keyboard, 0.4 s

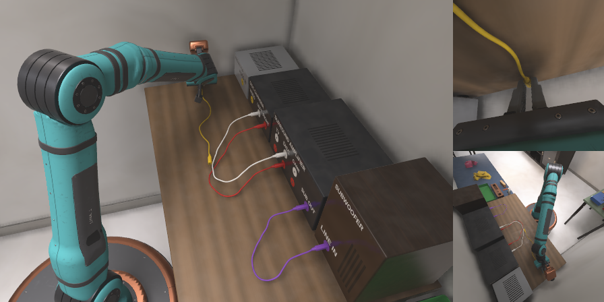R -103 777 1109, -10 73 68, -99 0 -14, 11. Camera 1580, 0 72 69, 100 0 0

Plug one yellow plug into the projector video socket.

> d7 r88 s4 e7 x11
